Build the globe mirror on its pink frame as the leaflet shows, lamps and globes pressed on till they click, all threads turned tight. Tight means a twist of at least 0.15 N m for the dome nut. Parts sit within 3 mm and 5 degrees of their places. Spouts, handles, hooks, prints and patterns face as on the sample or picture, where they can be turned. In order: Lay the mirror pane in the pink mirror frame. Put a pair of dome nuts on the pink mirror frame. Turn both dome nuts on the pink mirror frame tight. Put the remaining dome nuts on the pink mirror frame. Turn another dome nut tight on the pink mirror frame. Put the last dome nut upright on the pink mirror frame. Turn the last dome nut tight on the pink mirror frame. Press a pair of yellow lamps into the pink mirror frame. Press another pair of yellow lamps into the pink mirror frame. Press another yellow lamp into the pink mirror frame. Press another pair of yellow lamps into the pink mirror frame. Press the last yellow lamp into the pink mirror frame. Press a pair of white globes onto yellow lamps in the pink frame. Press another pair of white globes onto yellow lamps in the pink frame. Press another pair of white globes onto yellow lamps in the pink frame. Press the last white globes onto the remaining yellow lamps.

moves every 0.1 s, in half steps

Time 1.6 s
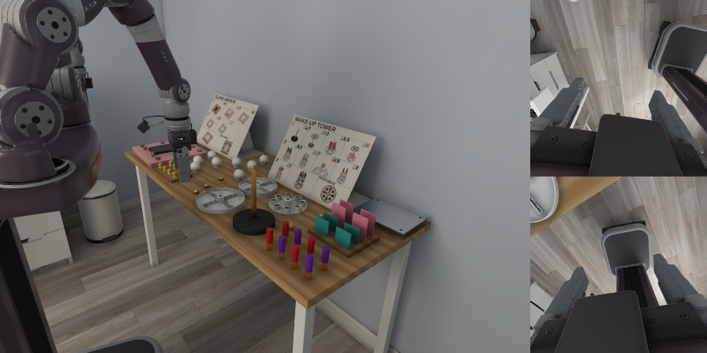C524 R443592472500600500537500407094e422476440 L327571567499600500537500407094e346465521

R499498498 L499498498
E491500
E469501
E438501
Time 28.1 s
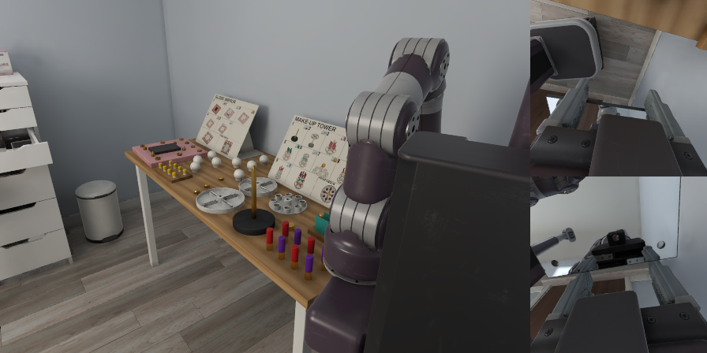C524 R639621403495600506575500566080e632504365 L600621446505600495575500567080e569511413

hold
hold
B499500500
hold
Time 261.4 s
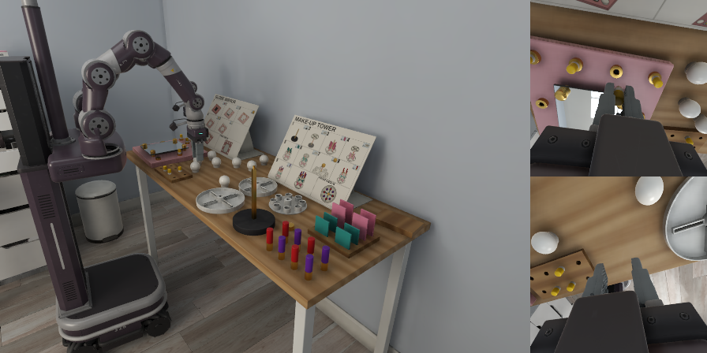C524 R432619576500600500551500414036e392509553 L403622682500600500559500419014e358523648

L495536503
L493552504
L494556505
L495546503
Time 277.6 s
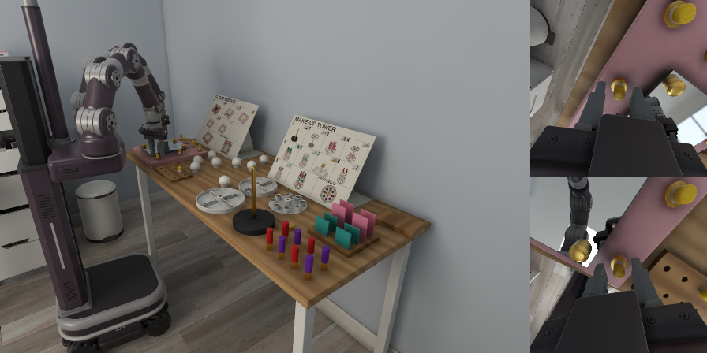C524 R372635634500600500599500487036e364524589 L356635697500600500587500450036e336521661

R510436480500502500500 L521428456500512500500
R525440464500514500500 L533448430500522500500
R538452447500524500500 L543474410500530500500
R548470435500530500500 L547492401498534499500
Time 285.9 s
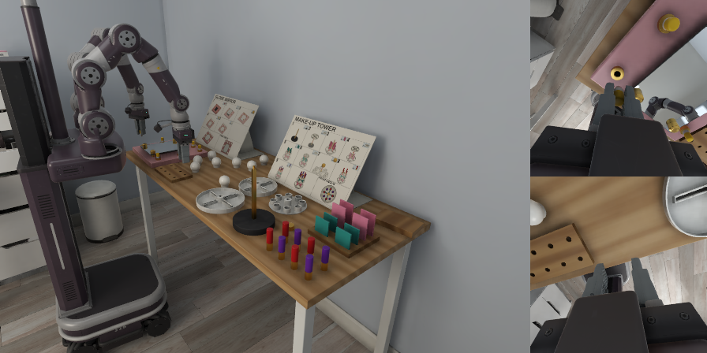C524 R419619569500600500551500414036e384505548 L335625681500600500593500463015e323508648

L496554499
L496544499
L499532498
L499522498
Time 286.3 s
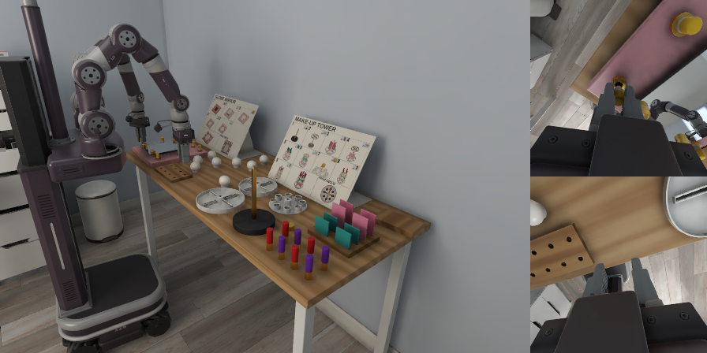C524 R419619569500600500551500414036e384505548 L334636681500600500593500464015e325514655

L501516498
L498508499
hold
hold
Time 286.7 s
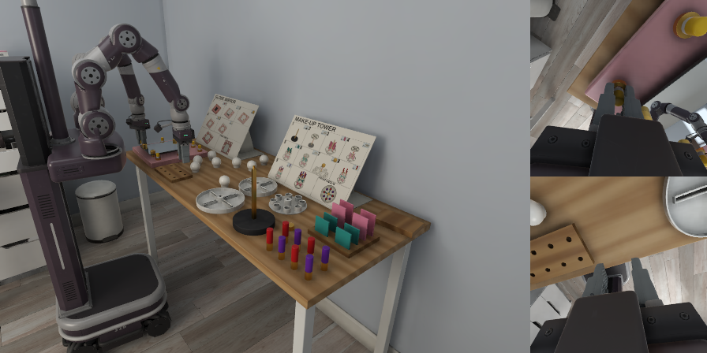C524 R419619569500600500551500414036e384505548 L334638681500600500593500464015e326516656

L499498498
hold
L499504498
L499510498
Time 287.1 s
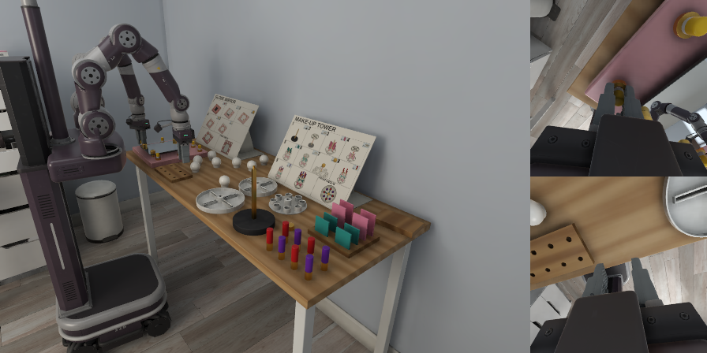C524 R419619569500600500551500414036e384505548 L334638681500600500593500463015e326516657

L499512498
L499516498
L499518498
L499518498
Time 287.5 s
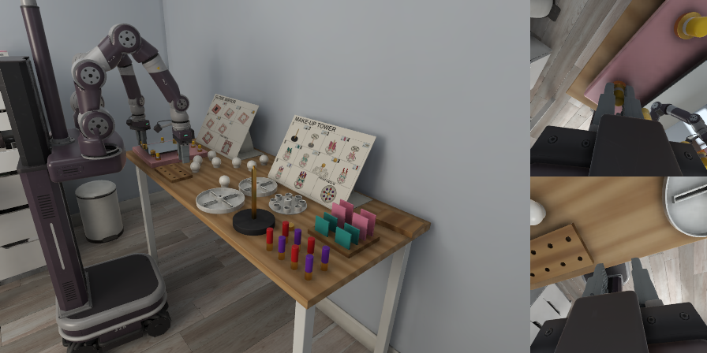C524 R419619569500600501551500414036e384505548 L335639681500600500593500463015e326517657

L499520498
hold
hold
L499508498
L499498498498500499521
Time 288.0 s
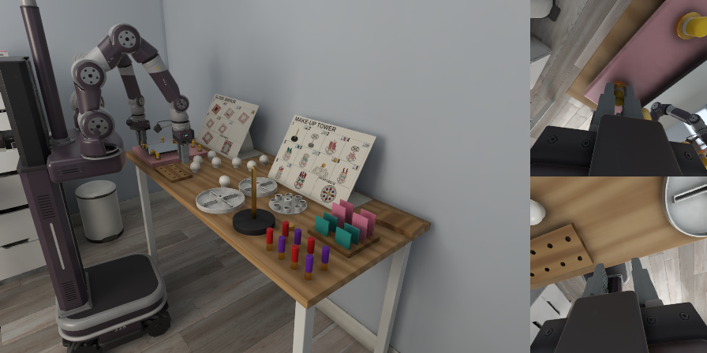C524 R419619568500600501551500414036e384505548 L335639681500600500593500463015e326517657

L499494498
hold
hold
hold
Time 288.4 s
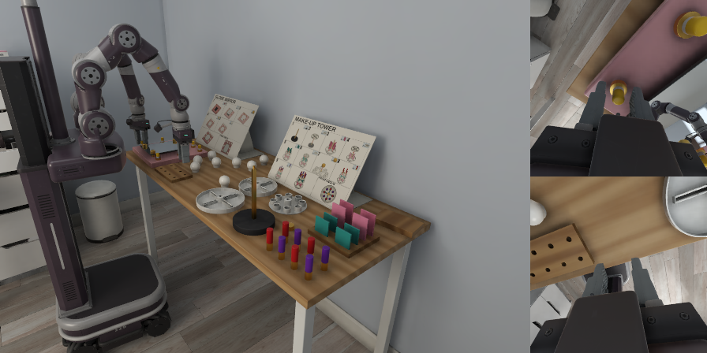C524 R419619569500600500551500414036e384505548 L334639681500600500593500463036e326516657

hold
R501500498500500500526 L499494498
R505500497500502500500 L499474498
R514500496500504500500 L502450494500502500526
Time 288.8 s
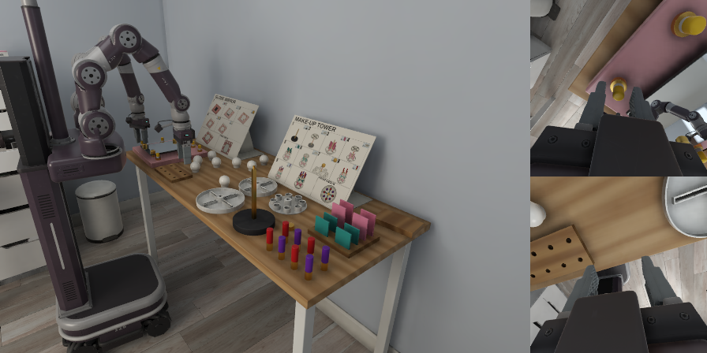C524 R420619569500600500550500414062e384505548 L334635681500600500593500463040e325515655

R523502494500504500500 L517432478500510500500
R529504494500504500500 L537428459500520500500
R535504493500506500500 L555452439500532500500
R540504491500508500500 L568478424500540500500
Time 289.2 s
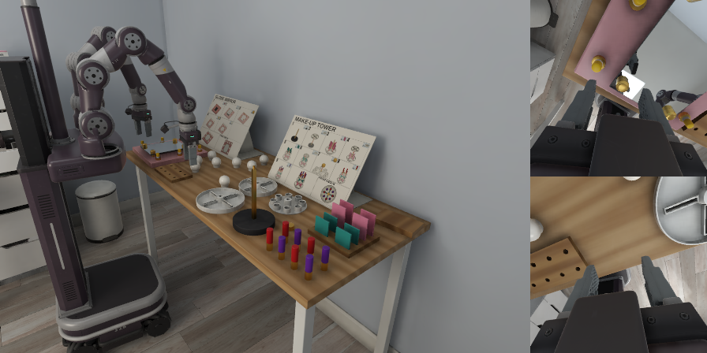C524 R427620568499600500547500412062e389507549 L343624671500600501585500448062e325506643

R544506492500508500500 L574494417498544499500
R548506493501508498500 L576498416498544499500
R548506493499508498500 L577500414498546499500
R548506491498510499500 L577500414499546498500
